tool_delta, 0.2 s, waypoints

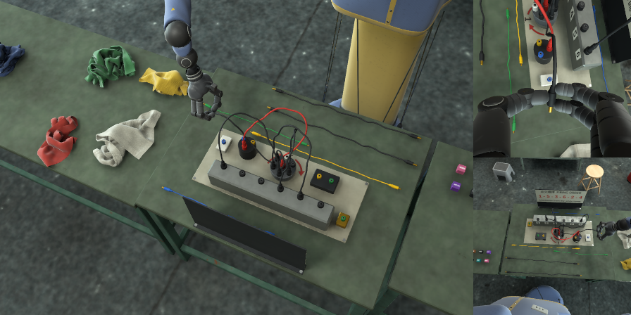R -242 1559 1028, 23 92 -32, -59 -13 -80, 7, tips 0 -16 158, 15 13 160, -15 14 160. Base. Camera 2623, -8 88 47, 100 9 0

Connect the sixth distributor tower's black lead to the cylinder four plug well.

R546520504496527508493t500508496i500493497m500493497 B500500500
